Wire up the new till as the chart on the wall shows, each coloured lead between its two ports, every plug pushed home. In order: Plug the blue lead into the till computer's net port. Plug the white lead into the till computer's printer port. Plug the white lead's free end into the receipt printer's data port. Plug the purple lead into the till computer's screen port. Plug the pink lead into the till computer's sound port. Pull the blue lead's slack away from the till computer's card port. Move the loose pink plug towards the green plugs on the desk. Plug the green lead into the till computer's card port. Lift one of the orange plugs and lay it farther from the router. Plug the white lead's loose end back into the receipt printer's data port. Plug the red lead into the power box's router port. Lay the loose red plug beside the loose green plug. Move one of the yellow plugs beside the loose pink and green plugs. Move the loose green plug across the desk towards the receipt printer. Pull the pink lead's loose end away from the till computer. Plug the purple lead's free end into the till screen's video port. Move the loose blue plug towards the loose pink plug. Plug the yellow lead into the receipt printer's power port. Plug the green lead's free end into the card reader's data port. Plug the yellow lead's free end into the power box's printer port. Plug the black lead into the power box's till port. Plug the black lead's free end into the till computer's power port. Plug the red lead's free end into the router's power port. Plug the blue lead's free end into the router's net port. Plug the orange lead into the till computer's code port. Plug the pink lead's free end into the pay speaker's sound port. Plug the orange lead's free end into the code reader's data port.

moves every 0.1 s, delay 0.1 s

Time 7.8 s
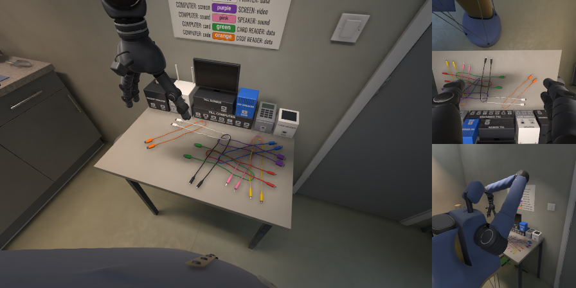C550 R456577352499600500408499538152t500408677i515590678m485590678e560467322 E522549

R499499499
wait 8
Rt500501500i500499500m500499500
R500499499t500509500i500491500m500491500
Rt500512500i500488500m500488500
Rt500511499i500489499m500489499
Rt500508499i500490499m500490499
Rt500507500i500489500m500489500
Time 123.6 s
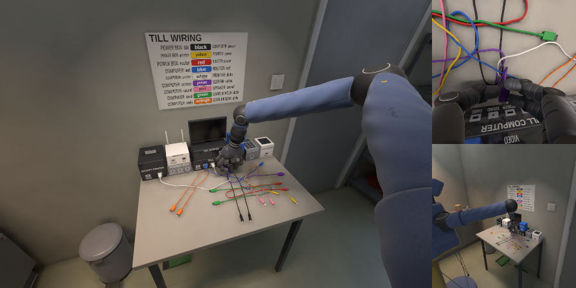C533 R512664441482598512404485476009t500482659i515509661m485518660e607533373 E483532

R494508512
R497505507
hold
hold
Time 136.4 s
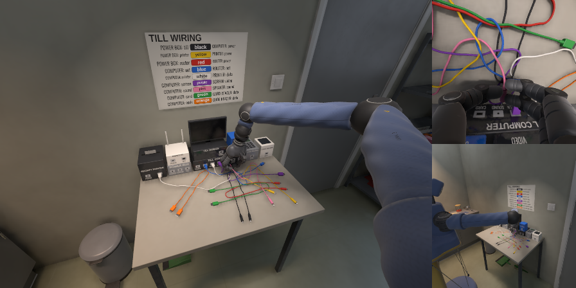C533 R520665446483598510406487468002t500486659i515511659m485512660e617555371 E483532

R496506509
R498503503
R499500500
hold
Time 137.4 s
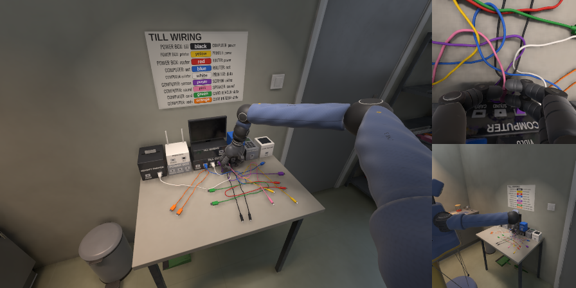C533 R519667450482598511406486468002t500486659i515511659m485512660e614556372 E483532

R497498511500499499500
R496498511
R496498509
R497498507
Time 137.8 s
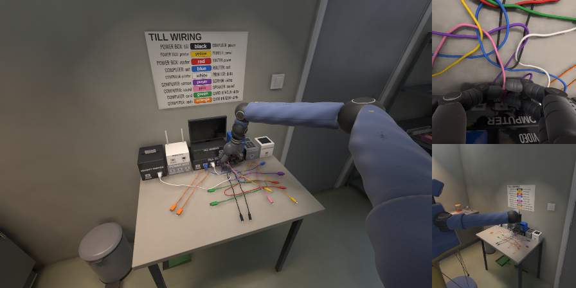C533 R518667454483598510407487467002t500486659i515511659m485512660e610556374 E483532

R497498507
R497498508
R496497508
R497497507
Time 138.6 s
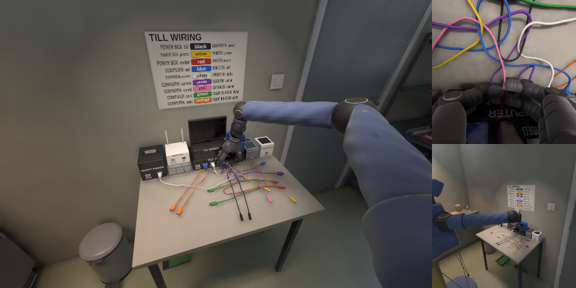C533 R517667458483598510406487467002t500487659i515510659m485512661e607557376 E483532

hold
R499497500t500514491i500490495m500487493
R499497498t500509494i500494497m500491495
Rt500500498i500502500m500500498
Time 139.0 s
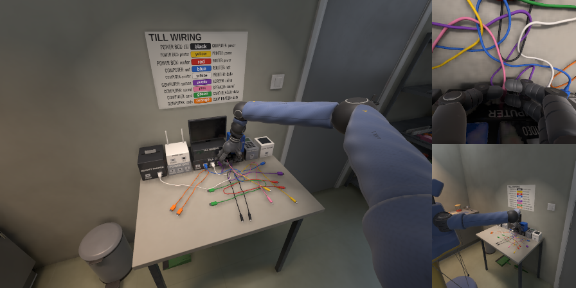C533 R517667458483598510406487467002t500486659i515510659m485512661e607557375 E483532

R499497497t500494500i500508501m500506499
R500495496t500493500i500509501m500508499
R501492493t500493501m500507501
R503488489t500497500
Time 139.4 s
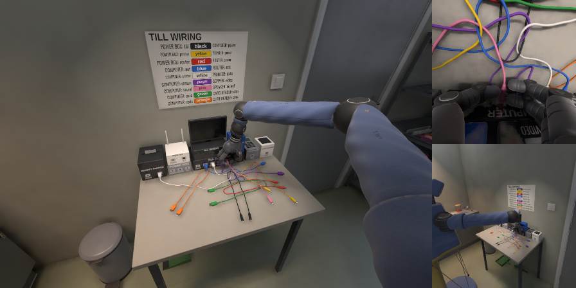C533 R517666456483598510406487467016t500480659i515518660m485518660e609556375 E483532

R505483485i500501500m500501501e510493495
R510477482500500499500t500501500e514488493
R516471481499500498500e517485491
R524465484498501496500e515482491
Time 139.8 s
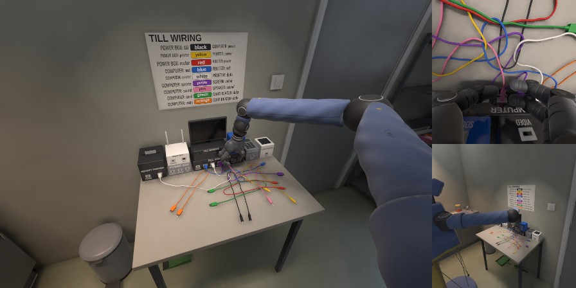C533 R522659450484598511406488467018t500479659i515519660m485520661e616552371 E483532

R532459489498502494500
R536456494498502492500
R537457495497502492500
R533462497497502493500e503471494
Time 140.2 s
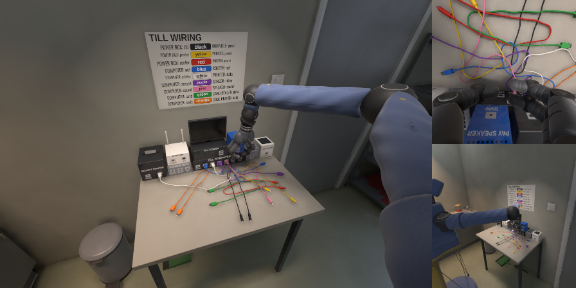C533 R536641446493599509405496470017t500480659i515519660m485520661e622542367 E483532

R526470497498502495500e501464493
R517478498e500470494
R510487498e498482497
R504494499e496494501
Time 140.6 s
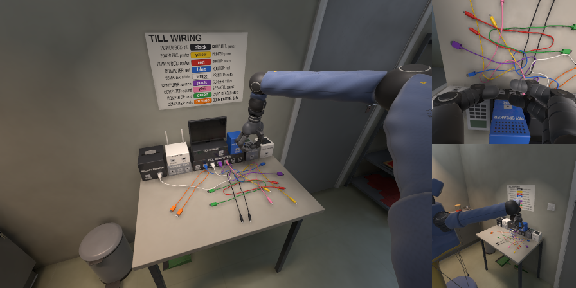C533 R545633446497600507404499472017t500480659i515519660m485520661e623530364 E483532

hold
hold
hold
R500498498
hold
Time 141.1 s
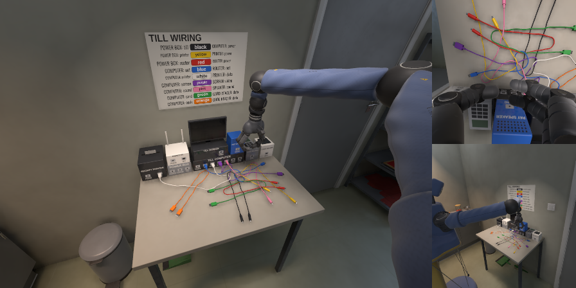C533 R545632446497600507404499472017t500480659i515519660m485520661e623530364 E483532

hold
hold
R499504499500504499500e495496502
R498511500500510499500e490493504
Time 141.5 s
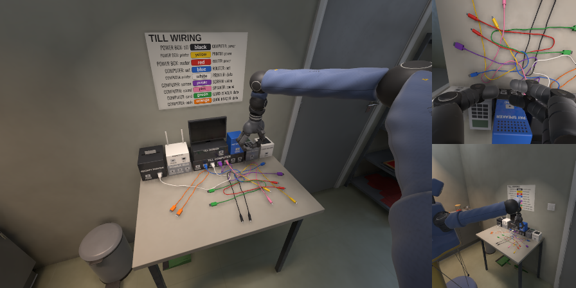C533 R545633446498600507404500474017t500480659i515519660m485520661e622529364 E483532

R497521502500518500500e487494506
R498530503500524500500e488504508
R499536503499528500500e488516511
R499538503499529500500t500499500e488523512
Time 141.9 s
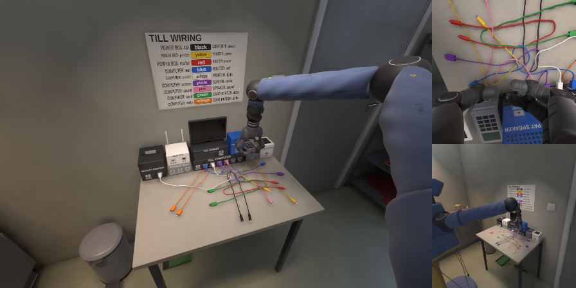C533 R545646448500600506400500506017t500480659i515519660m485520661e617529367 E483532

R498538503500529500500
R497537503500528499500
R497533504500523499500
R497527505500516500500
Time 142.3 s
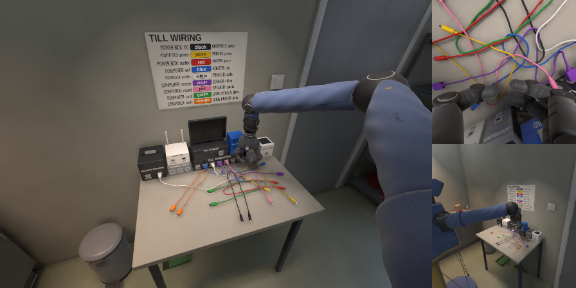C533 R544662449503600504410501544018t500479659i515519660m485520661e612539372 E483532

R498522505501508500500
R498518504
R498514502501500500500
R499512500e495506503
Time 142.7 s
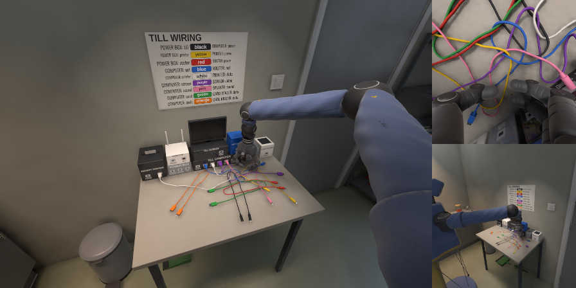C533 R543670452504600504414501550018t500479659i515519660m485520661e609545374 E483532

R499508499e497506502
R499503499t500505500i500496500m500495500e499506501
Ri500495500e499505501
Rt500505500i500495500m500494500
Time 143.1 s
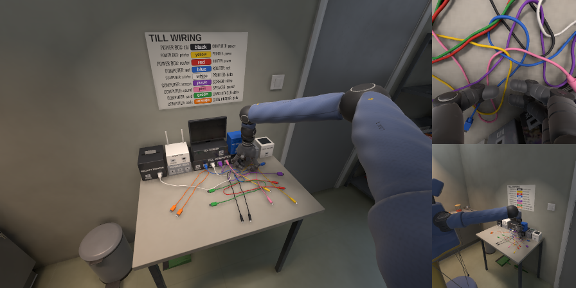C533 R543673452503600504414501550012t500482659i515517660m485516661e609546374 E483532

Rt500504500i500495500m500494500
Rt500503500i500495500m500494500
Rt500504500i500495500m500494500
Rt500504500i500495500m500495500
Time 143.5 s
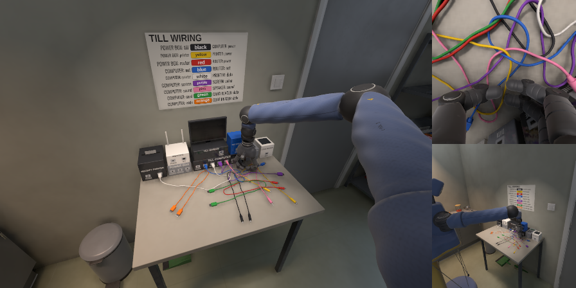C533 R543673452503600504414501550001t500486659i515511660m485510661e609546374 E483532

Rt500504500i500496500
Rt500500499i500499500m500499499
Rt500502498i500498499m500497498
Rt500505497i500496498m500495497
Rt500508496i500493497m500494497
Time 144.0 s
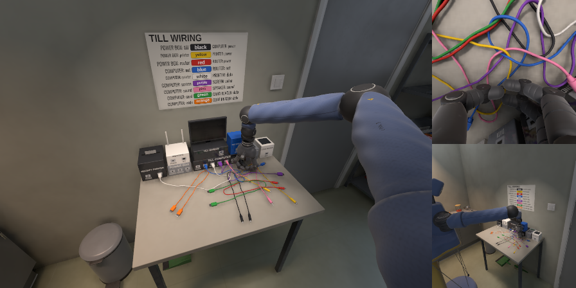C533 R543673452503600504414501550000t500490658i515507660m485506659e609546374 E483532

Ri500494497m500495497
Rt500503499i500498499m500498499
Rt500499501i500501501m500501501
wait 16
Rt500499500i500501500m500501500
R500497499t500495500i500506500m500506500
Rt500490501i500511500m500512500
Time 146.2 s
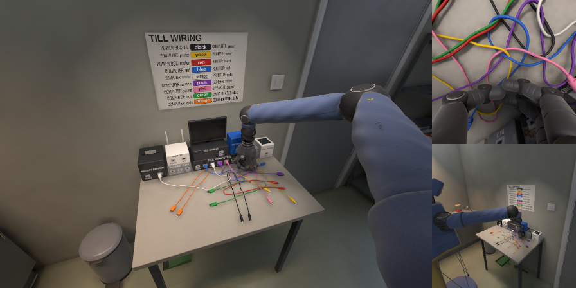C533 R543673452503600504414501550000t500490658i515507660m485507660e609546374 E483532

Rt500489500i500512500m500513500
R499496499t500492500
R500495499500499500500t500496500
R502495502500496501500
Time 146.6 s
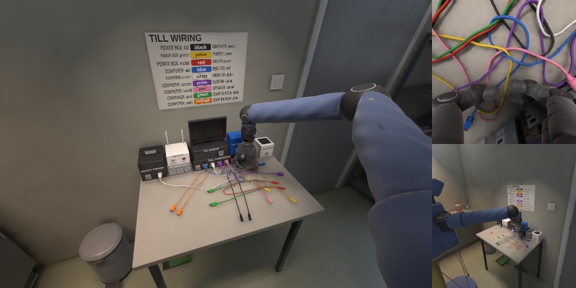C533 R543672452503600504413501550017t500479658i515518660m485519660e609546374 E483532

R504496504500493501500
R504500504500493500500i500501500
R502503502500495500500
R501505501
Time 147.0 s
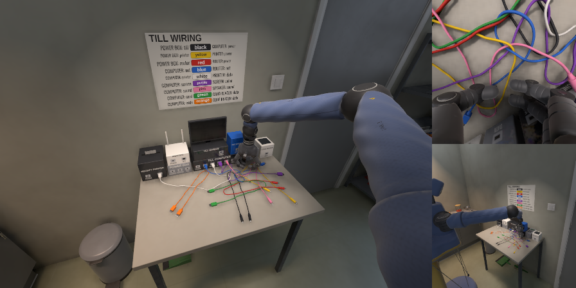C533 R545673454502600504409500542018t500479658i515519660m485520660e609546374 E483532

R500503500
hold
hold
hold
hold
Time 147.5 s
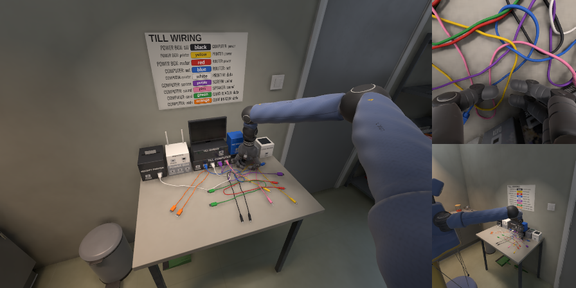C533 R545674454502600504409500542018t500479658i515520660m485520660e609546374 E483532

hold
R500499498
hold
Rt500505500i500495500m500495500
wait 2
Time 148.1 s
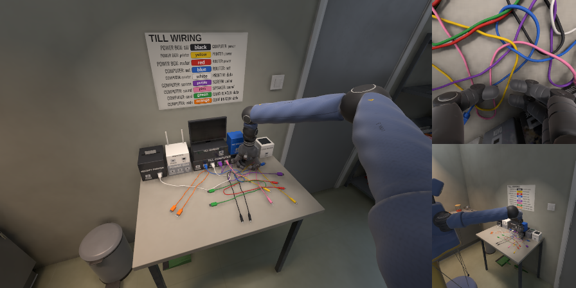C533 R545674454502600504409500542012t500482658i515516660m485516660e609547374 E483532

Rt500503500i500495500m500495500
Rt500503500i500495500m500495500
Rt500503500i500495500m500495500
Rt500504500i500495500m500495500
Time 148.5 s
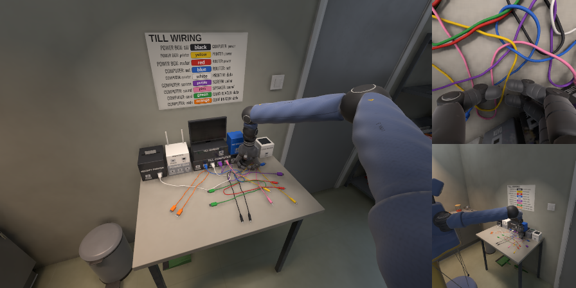C533 R545674454502600504409500542003t500485659i515511660m485511660e609547374 E483532

Rt500504500i500495500m500495500
R499499499t500504500i500495500m500495500
Rt500504500i500495500m500495500
Rt500504500i500495500m500496500
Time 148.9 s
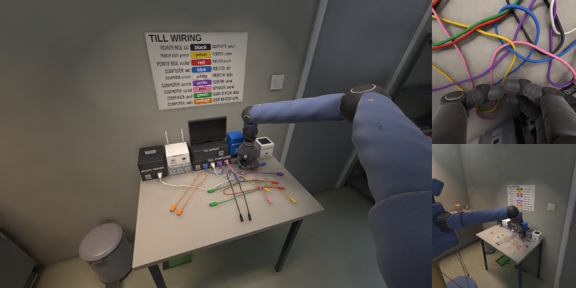C533 R545675454502600504409500542000t500490659i515506660m485505660e609547374 E483532

Rt500504500
Rt500505500
Rt500501499i500498499m500498499
Rt500504496i500495497m500495497
Rt500508494i500492496m500492496
Rt500509494m500492495
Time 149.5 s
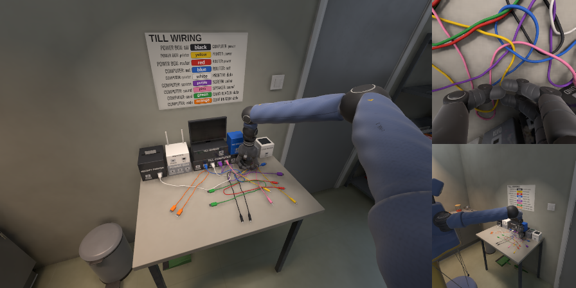C533 R545675454502600504409500542000t500493658i515502660m485503660e609547374 E483532

Ri500493496
Rm500493496
R499497499t500506496i500496497m500495497
R499494499t500498498i500505499m500504499
R499492499t500489501i500514500m500513500
R500491499t500486502i500514500m500514500
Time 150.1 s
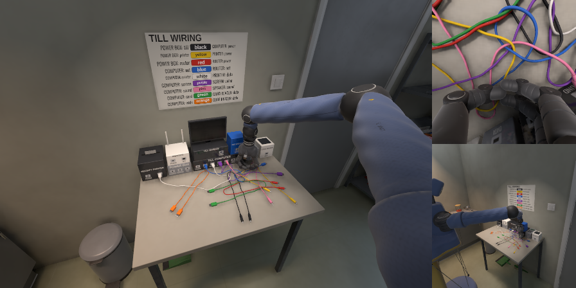C533 R545673454502600504409500542000t500490657i515507659m485507659e609546374 E483532

R499492499t500489501i500513501m500513501
R499495499i500507501
hold
hold
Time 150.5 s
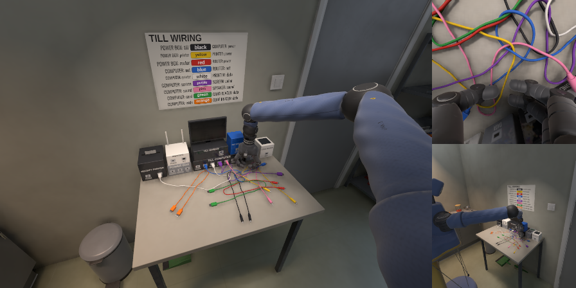C533 R545672454502600504409500542018t500479658i515519660m485519660e610545373 E483532

hold
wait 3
R498498497500503500500
R496498494500506500500
R494498491499509501500
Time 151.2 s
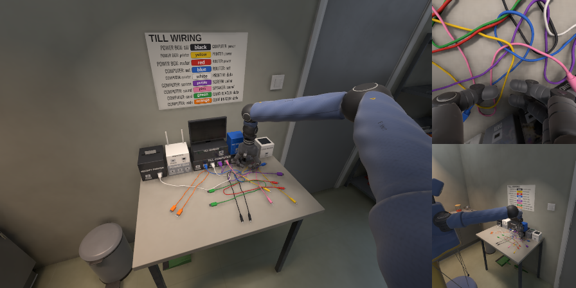C533 R545672453502600504411500545018t500479658i515519660m485520660e610546373 E483532

R492498489498511501500
R492498489498512501500
R492499490498511501500
R495503493498508501500
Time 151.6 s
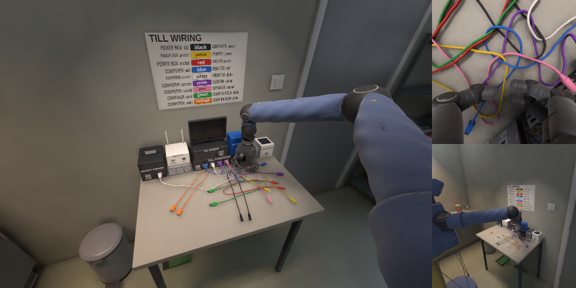C533 R541672449501600501420500559018t500479658i515519660m485520660e610547373 E483532

R497506495
R499505498500501500500
R499503499
R499501499
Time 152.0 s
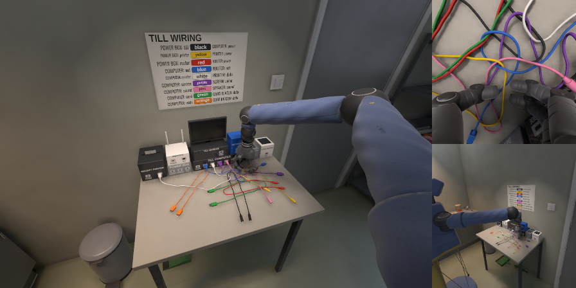C533 R541674448500600500422500562018t500479658i515519660m485520660e610549374 E483532

hold
hold
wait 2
Rt500506500i500495500m500495500
hold
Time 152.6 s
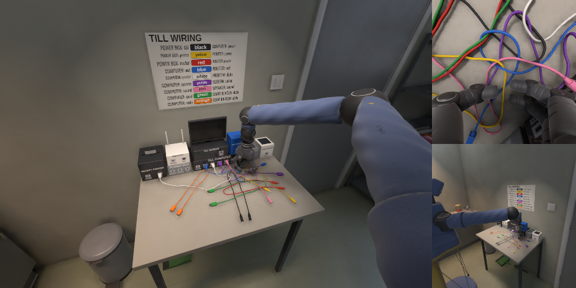C533 R541675448500600500422500562016t500480658i515518660m485519660e610550374 E483532

Ri500495500m500495500
Rt500503500i500495500m500495500
Rt500503500i500495500m500495500
Ri500495500m500495500
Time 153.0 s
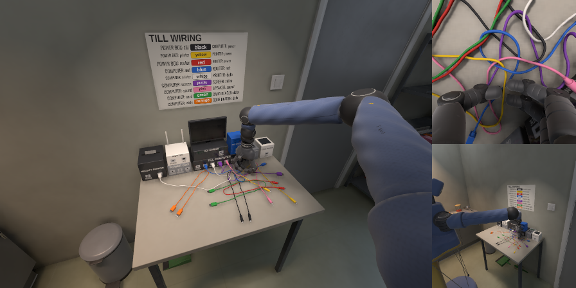C533 R541675448500600500422500562004t500486658i515512660m485512660e610550374 E483532

Rt500504500i500495500m500495500
Rt500504500i500495500m500495500
Rt500504500i500495500m500495500
Rt500504500i500495500m500495500
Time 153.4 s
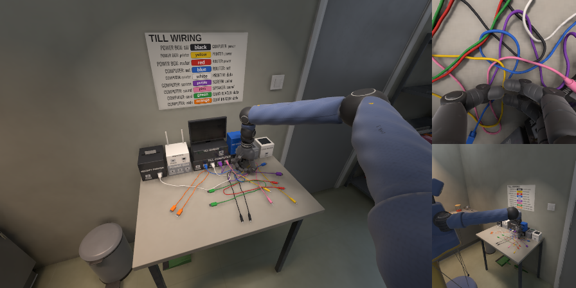C533 R541675448500600500422500562000t500489659i515507661m485507661e610550374 E483532

Rt500505500
Rt500502498i500498498m500498498
Rt500505496i500494496m500495496
Rt500508494i500491495m500492495
Rt500509494i500491495m500492496
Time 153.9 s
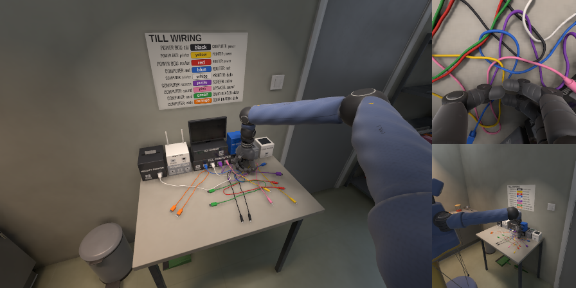C533 R541675448500600500422500562000t500491659i515505661m485505660e610550374 E483532

hold
hold
hold
R500496499t500510494i500492495m500493496
R500493499
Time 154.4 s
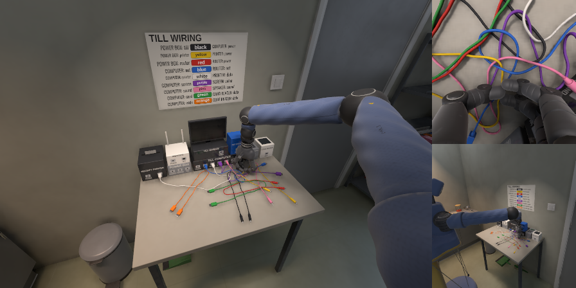C533 R541675448500600500422500562000t500491659i515505660m485504660e610549374 E483532

R500488499i500491495e499494500
R500484498m500495497
R502481499501499500500
R506481499501498499500
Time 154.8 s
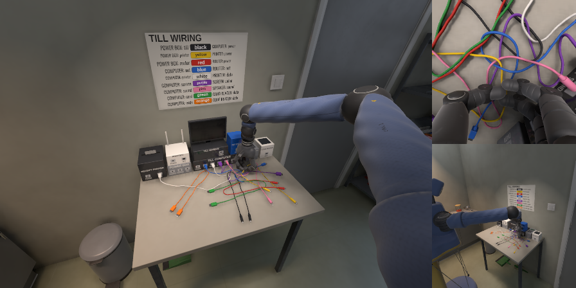C533 R541670448500600501421500562000t500492658i515505661m485501658e611546373 E483532

R509478499501498499500
R510477499501497498500
R510478499502497498500
R509478499502497498500
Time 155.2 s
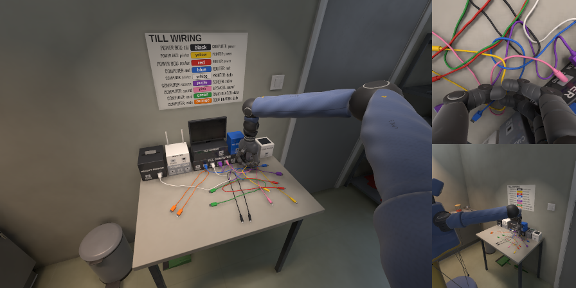C533 R545662448502600503419500559000t500492658i515505661m485501658e615542370 E483532

R509479499501497499500e506489495
R509481499501497499500
R506486500
R504491499
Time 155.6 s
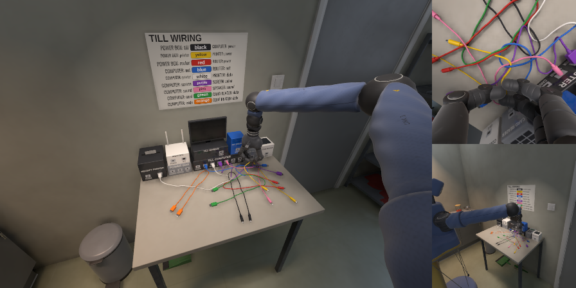C533 R549654448503600505417500556000t500492658i515505661m485501658e618537368 E483532

R501495499500500499500
hold
hold
hold
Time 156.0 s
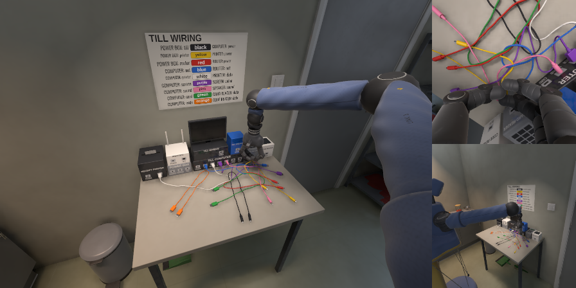C533 R550653449504600505417500556000t500492658i515505661m485501658e618537368 E483532

hold
R498501498
R496505498
R493512497499499501500
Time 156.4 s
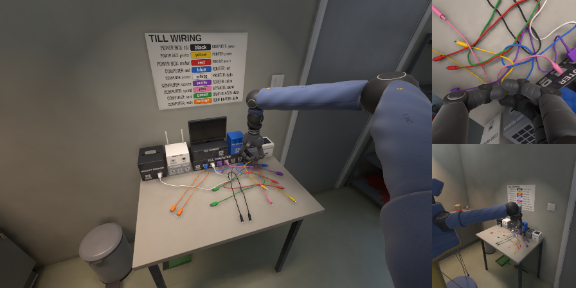C533 R549654448504600505417500556000t500492658i515505661m485501658e617538369 E483532

R491517497
R489520496
R488520496499500501500
R490519496
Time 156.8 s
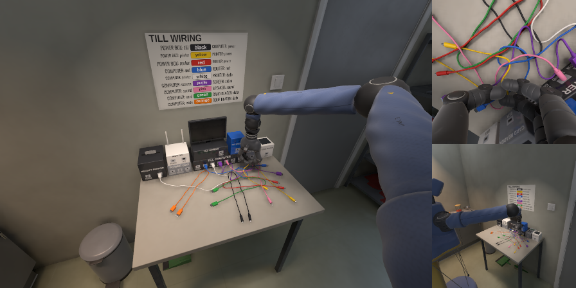C533 R545662448503600504416500555000t500492658i515505661m485501658e614542371 E483532

R492519497499500501500e493512505
R494517498499500502500e494510504
R497515498498500502500
R500510499
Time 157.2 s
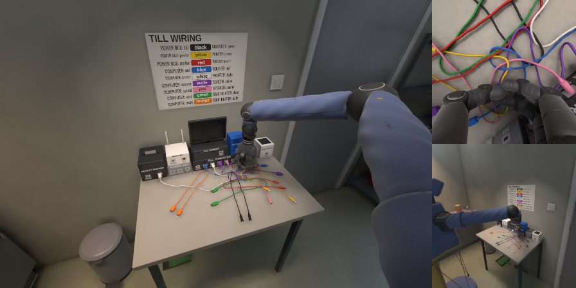C533 R543670447501600502417500555000t500492658i515505661m485501658e612546372 E483532

R499504499499500501500
R499501499
hold
hold
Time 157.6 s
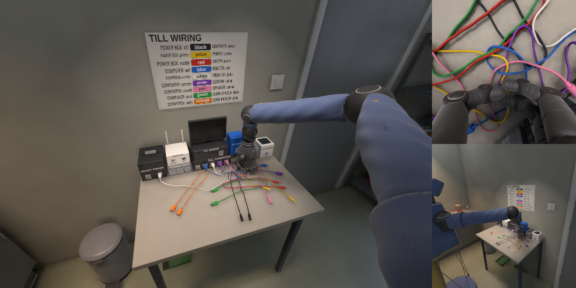C533 R542673447500600500417500555000t500492658i515505661m485501658e612547373 E483532

hold
Rt500507495i500494496m500498498
Rt500497498i500504498m500508500
Rt500487501i500515500m500514501
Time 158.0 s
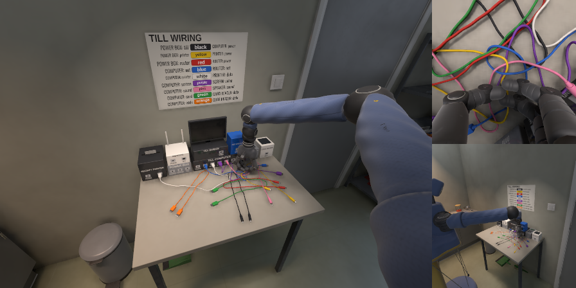C533 R542673447500600500417500555000t500492658i515505660m485502658e612547373 E483532

Rt500483501i500518500m500519502
Rt500486502i500515501m500517502
Rt500493500
hold
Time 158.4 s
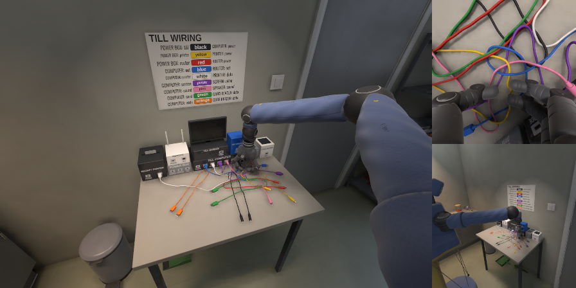C533 R542673447500600500417500555023t500476659i515522660m485521660e612547373 E483532

hold
hold
hold
hold
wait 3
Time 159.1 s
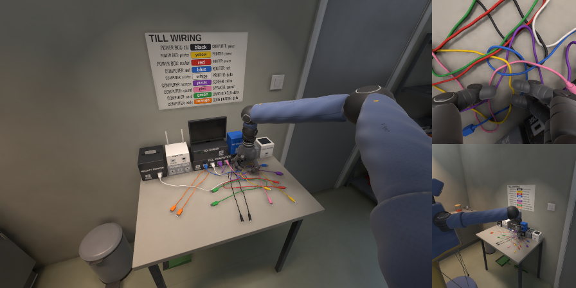C533 R542673447500600500417500555026t500475659i515524660m485524660e612547373 E483532

R500496498
R500494498
R499489499
R499484499
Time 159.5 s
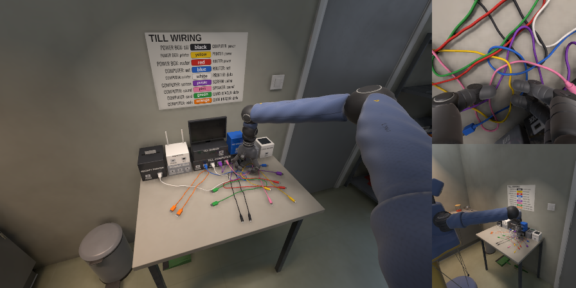C533 R543671447500600500417500555026t500475659i515524660m485524660e612546372 E483532

R500479498
R501476495
R501472492500499500500e505488496
R502470489e506486495
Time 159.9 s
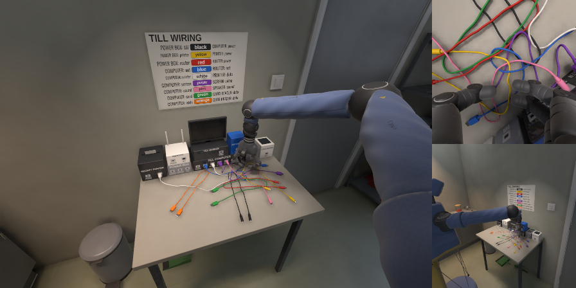C533 R543663446500600500416500555026t500475659i515524660m485524660e615542370 E483532

R504468486501494500500t500501500i500499500m500499500e511485492
R508470481501485499500e515484489
R512470477501474499500t500503500e519479485
R515472473502465499500t500505498i500497499m500497499e524480481
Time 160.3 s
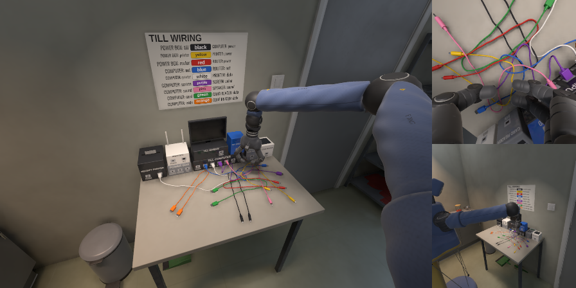C533 R545651440500600502409499542025t500476659i515523660m485523660e622534365 E483532

R517472471503460500500t500501500i500499500m500499500e530481476
R517475470503460500500t500503499i500496499m500496499
R513479476502467500500t500499500i500499500m500499500
R508486484501477500500t500503499i500497499m500497499
